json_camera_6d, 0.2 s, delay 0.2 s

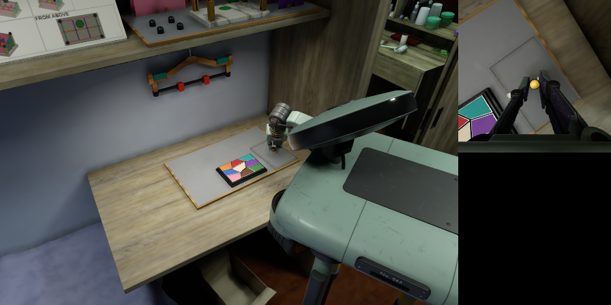R 193 -26 1425, 2 45 89, 100 -1 -2, 18. Base. Camera 943, -2 -77 -63
{"arm": {"position": [0.193, -0.026, 1.425], "rotation": [0.005, -0.893, 0.450, 1.000, -0.006, -0.023], "gripper": 0.018}, "base": [0.000, 0.000, 0.000]}

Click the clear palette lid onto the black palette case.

{"arm": {"position": [0.191, -0.042, 1.411], "rotation": [-0.003, -0.893, 0.450, 1.000, -0.011, -0.016], "gripper": 0.009}, "base": [0.000, 0.000, 0.000]}
